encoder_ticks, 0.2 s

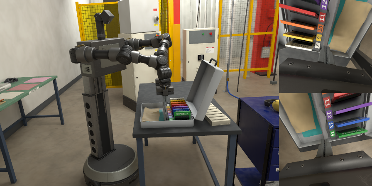R joints 94 -15 -140 33 -60 43 22, 667 -48 147, 0 0 -100, 80 60 0, 2. L joints 98 12 -116 90 -66 9 114, 543 118 147, 0 0 -100, -80 -59 0, 2. Torso joints 792. Base. Camera 1391 -1158 662, -62 73 -31, 77 63 -6
3113,1872,459,2422,1369,2536,2299,2,3169,2187,733,3070,1293,2145,3345,2,792,0,0,2048

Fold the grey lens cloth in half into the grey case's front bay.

3113,1872,459,2422,1369,2535,2298,1,3169,2187,733,3070,1293,2145,3345,2,792,0,0,2048
